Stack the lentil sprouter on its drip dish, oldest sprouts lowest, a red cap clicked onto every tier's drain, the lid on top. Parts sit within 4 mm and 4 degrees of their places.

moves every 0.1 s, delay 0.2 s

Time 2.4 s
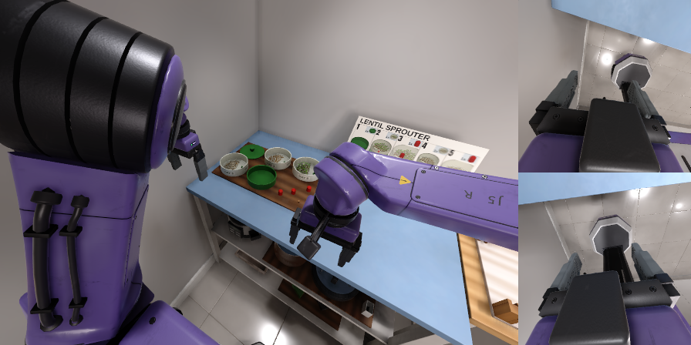C542 R533607295500600500588500453094e599543245 L449602353500600500588500453094e475518278

hold
B502500495
B508500483
B517499466
L503500502 B526499450
R504501502 L505501503 B532498438
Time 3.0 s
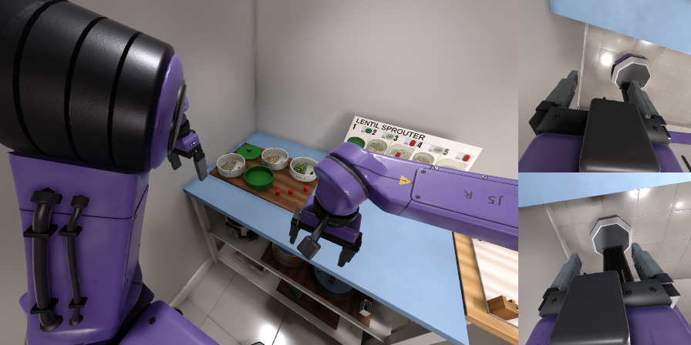C542 R533606295500600500588500453094e600543245 L450602353501600500588499453094e476518279

B536498430
R502500499 B538497425
L501499499 B538498427
L501499499 B535498432
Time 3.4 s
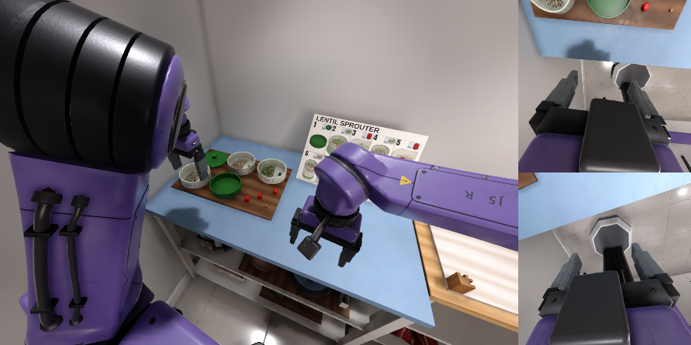C543 R533607295500600500588500453094e598543245 L450602353500600500588500453094e473518276

R500500500 B530498442
B523499454
L498499498 B514499473
hold
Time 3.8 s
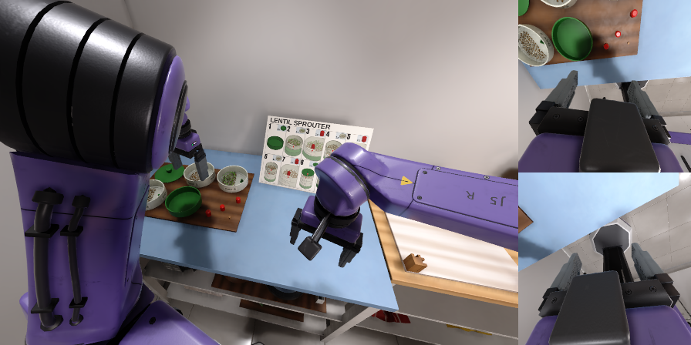C543 R533607295500600500588500453094e599543244 L450602353500600499588500453094e475518278

R496499498 L495499497
hold
hold
hold
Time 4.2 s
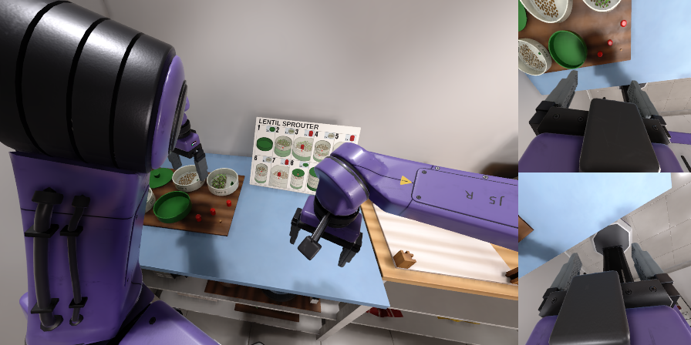C542 R533607295500600500588500453094e600543245 L450602353500600500588500453094e476518279

hold
hold
hold
hold
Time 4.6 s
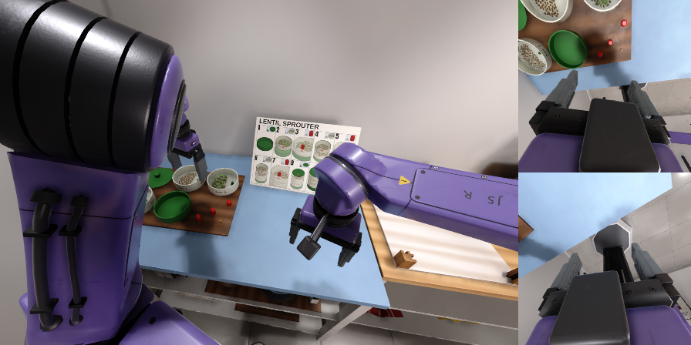C542 R533607295500600500588500453094e599543244 L449602353500600500588500453094e475518278

hold
hold
L502506504500505500494
L504512509500510500485
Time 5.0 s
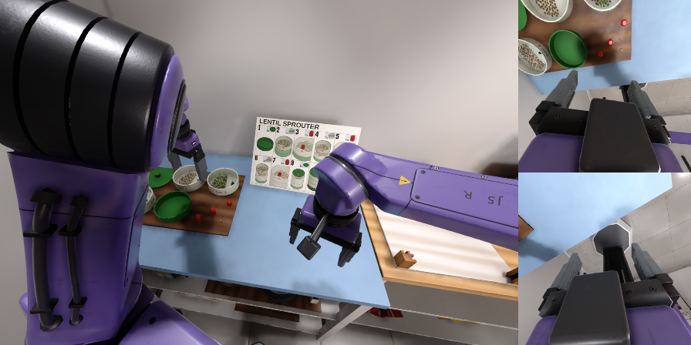C542 R533607295500600500588500453094e599543244 L449602353500600500588500453094e475518278

L507521515500516500500
L510526519500519500491
L512529521500522500500
L512530521500522500491
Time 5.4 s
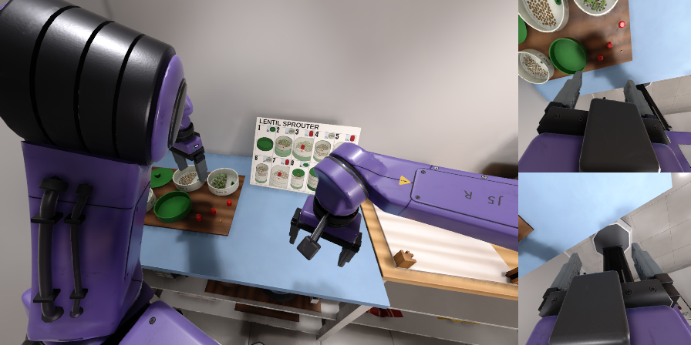C542 R533607295500600500588500453094e599543245 L451608357500600499580500440070e474519283

L511530521501523500500
L511530521501523500491e497513526
L511530521501523500500e498515526
L511531522501523500491
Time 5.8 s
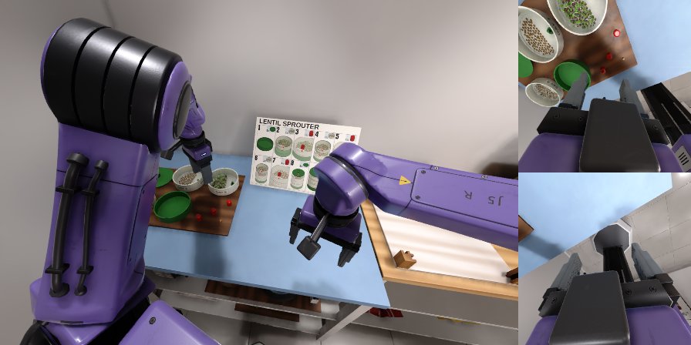C542 R533607295500600500588500453094e599543245 L455618364500600499562499421052e472523292

L511531522500523500500
L511531521500523500491
L511530521501523500500
L511530521501522500491
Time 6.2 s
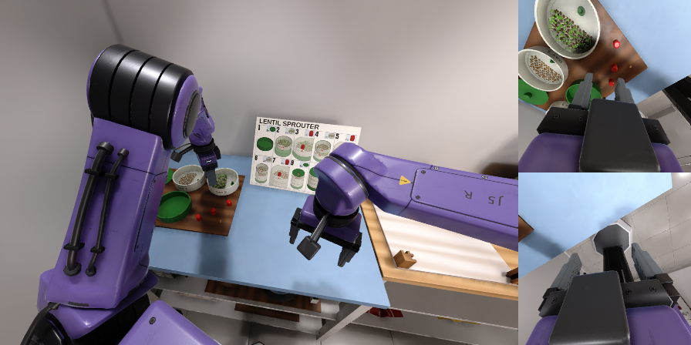C542 R533607295500600500588500453094e599543245 L459628371500600499538499408034e470528302

L511529520501522500500
L510526519501520500500
L508521515501516500500
L506514510501511500497
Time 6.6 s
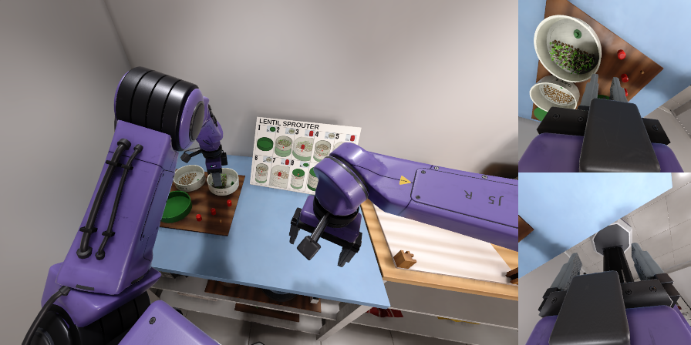C542 R533607295500600500588500453094e599543244 L463638378500600499513500401025e469535309

L504508506500507500500
L502504503500504500500
hold
L500501501
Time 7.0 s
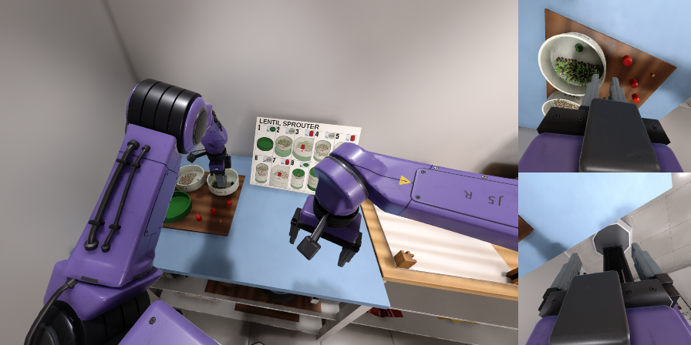C542 R533607295500600500588500453094e599543245 L464642381500600500503500400022e468539313

hold
hold
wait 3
L496507499
L493514498
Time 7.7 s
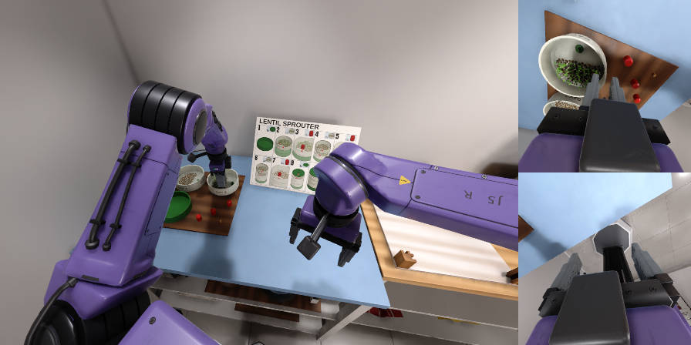C542 R533607295500600500588500453094e599543245 L464642381500600500502500400022e468539313

L493523497e500510508
L496526499e501512509
L498525499e502513508
L500519500e501510507
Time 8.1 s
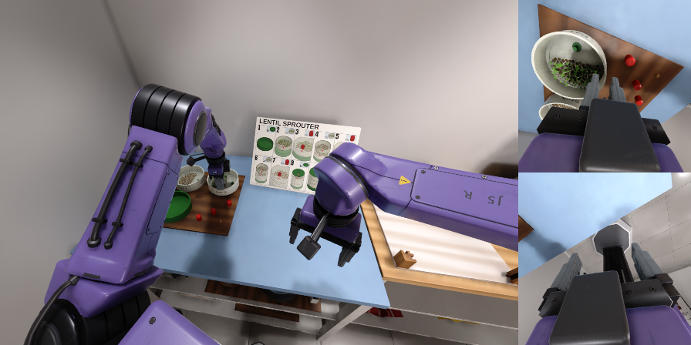C542 R533607295500600500588500453094e599543245 L462648381500600500502500400022e468542315

L500512500e501506503
Le500503502
hold
hold
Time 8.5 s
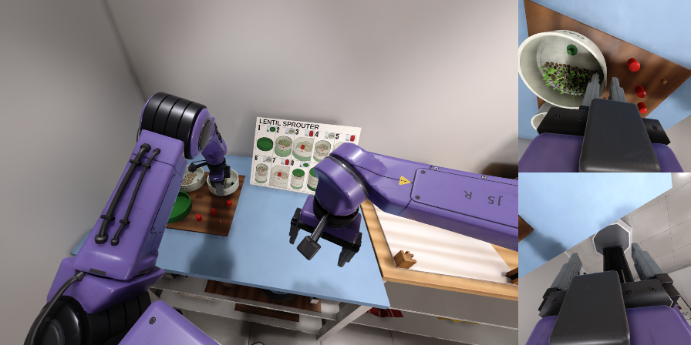C542 R533607295500600500588500453094e599543245 L462654381500600500502500400022e468544317

hold
L500499500500500499478
hold
hold
L500500500
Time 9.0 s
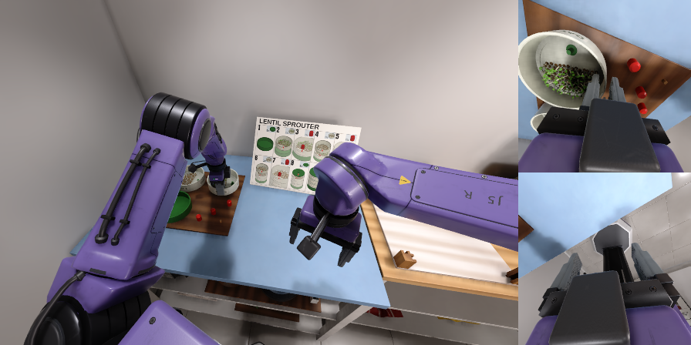C542 R533607295500600500588500453094e599543245 L462654381500600500502500400004e467544317

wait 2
L500487499
L498474499500498500500
L494460496501492500500
L490456493501485500500e502475480
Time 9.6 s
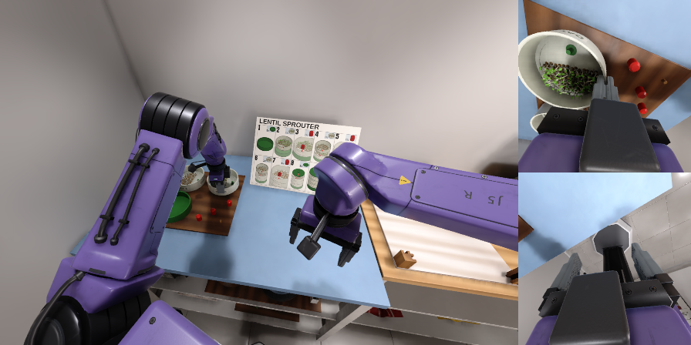C542 R533607295500600500588500453094e599543244 L462652381500600500502500400004e467542316

L486462489500480500500
L484472489500478500500
L483482489500477500500
L483489490500477500500
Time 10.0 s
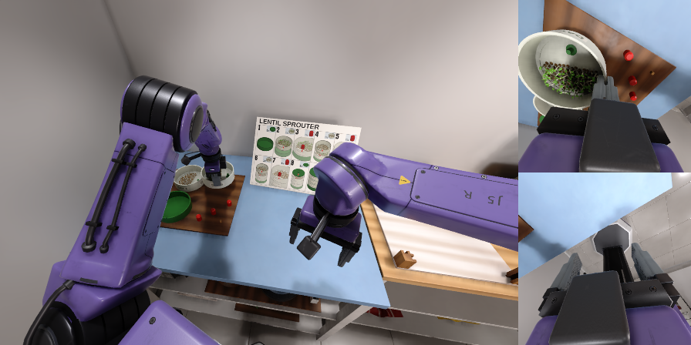C542 R533607295500600500588500453094e599543245 L459639379500600500519500402004e467535310

L483492489500477500500
L483494489500477500500
L484497489500477500500
L483498489500477500500
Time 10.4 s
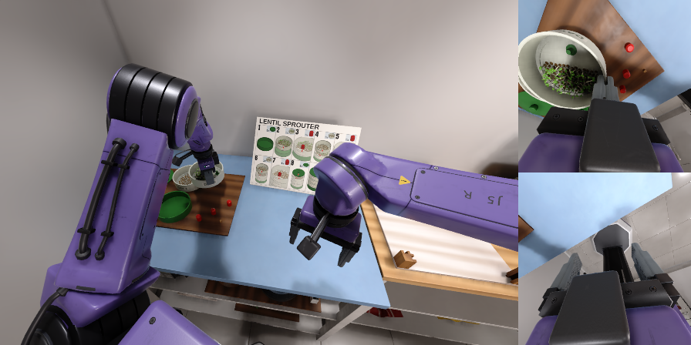C542 R533607295500600500588500453094e599543244 L453635375501600500545500410004e467532307

L484500489500477500500e505499497
L483500489500477500500
L484501489500477501500
L483501489500477501500
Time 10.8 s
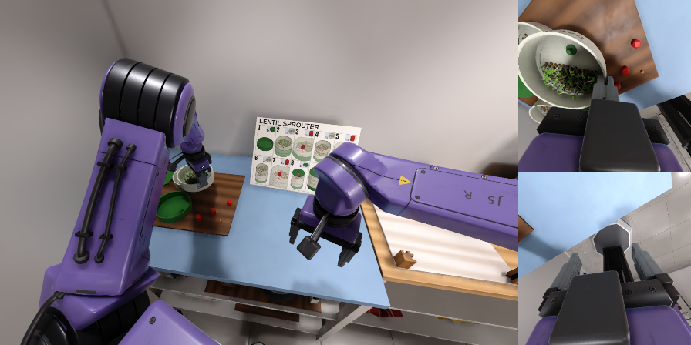C542 R533607295500600500588500453094e599543244 L447634371501600500567500426004e468531305

L483501489500477501500
L483501489500477500500
L484502489501477500500
L483502489501477500500
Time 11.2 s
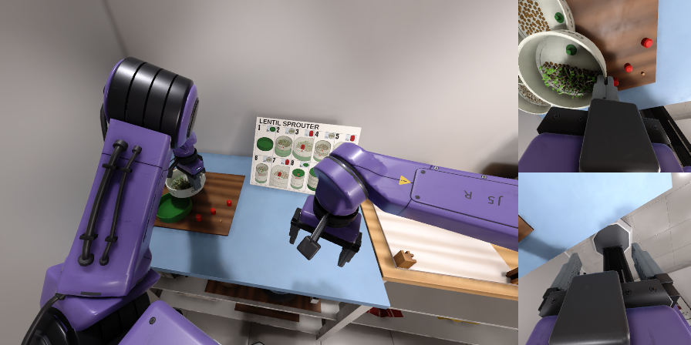C542 R533607295500600500588500453094e599543245 L442635368500600500585500447004e468530305

L484504489500477500500
L484506489500478500500
L487509491500482501500
L490511494500487501500e503506505
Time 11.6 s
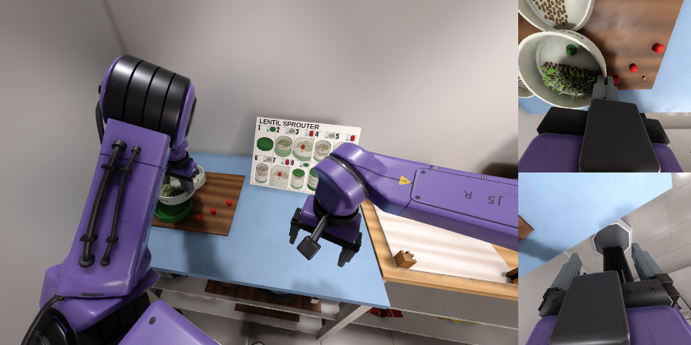C542 R533607295500600500588500453094e599543245 L436636364501600501596500471004e468530305

L495508496500493501500e503505504
L498504498e502503503
Le501501501
hold
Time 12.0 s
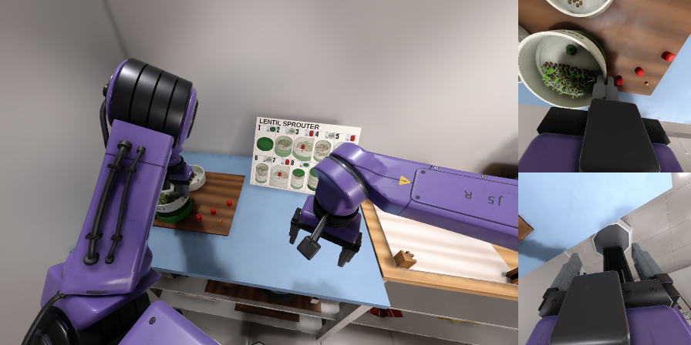C542 R533607295500600500588500453094e599543244 L433639362500600500599500486004e468532306

hold
L500499500500499500500
hold
hold
hold
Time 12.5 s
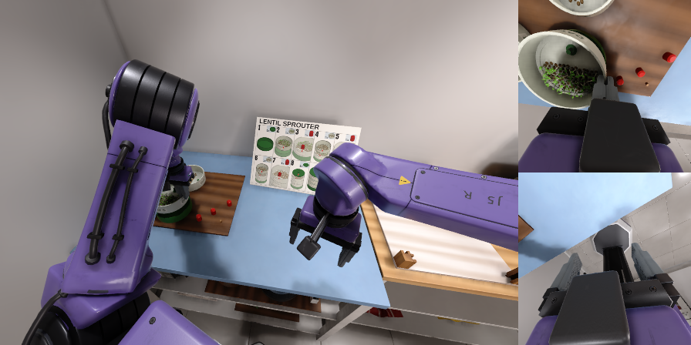C542 R533607295500600500588500453094e599543245 L433640362500600501599500486004e468532306

L500506499
L500512499
L500516499
L500514500
L500511500
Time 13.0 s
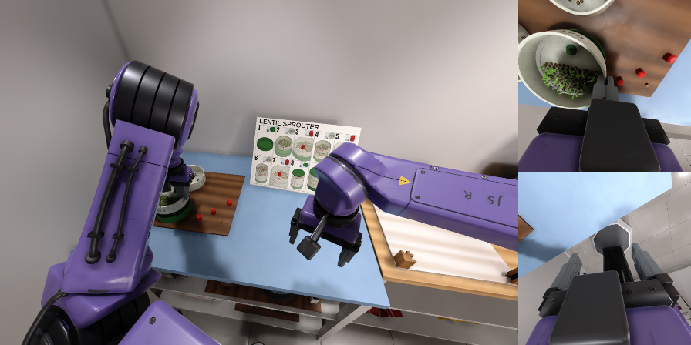C542 R533607295500600500588500453094e599543245 L433641362500600500599500487004e468532307

L500508499
L501505499
hold
hold
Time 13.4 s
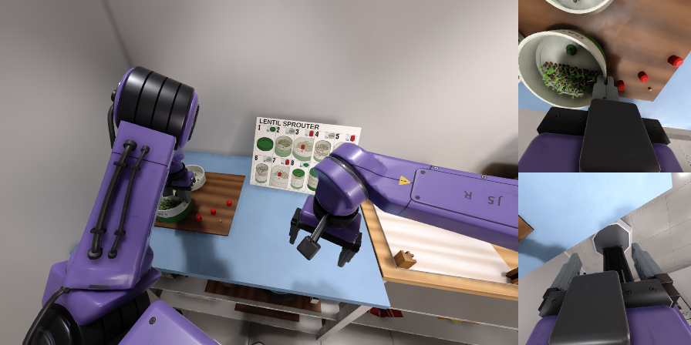C542 R533607295500600500588500453094e599543244 L433646362500600500599500487004e467534309

L500500500
hold
hold
L500500500500501500512
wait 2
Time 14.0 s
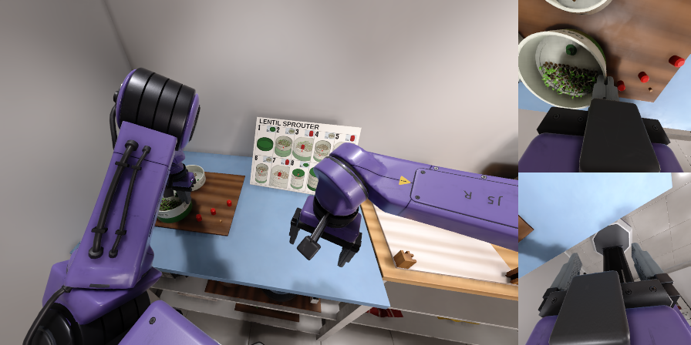C542 R533607295500600500588500453094e599543245 L433646362500600500599500487004e467535310

hold
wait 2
L500490500
L501479499501500500503
L504469496501501500500e508486482
